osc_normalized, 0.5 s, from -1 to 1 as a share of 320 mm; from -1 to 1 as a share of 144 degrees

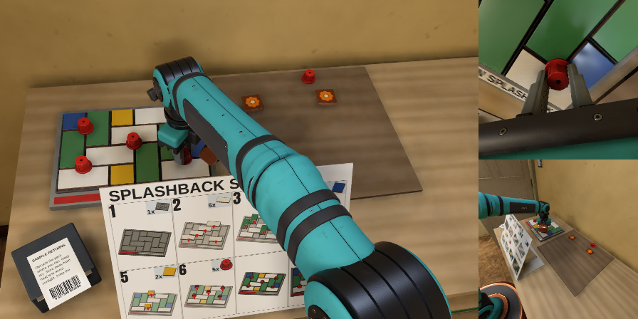R 725 102 47, 0 0 -100, 66 -75 0, 26. Base. Camera 111 231 884, 54 -24 -81, -32 -95 6

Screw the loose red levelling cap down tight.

[0.000, 0.000, 0.000, -0.002, -0.001, -0.002, 0.71, 0.000, 0.000, 0.000]
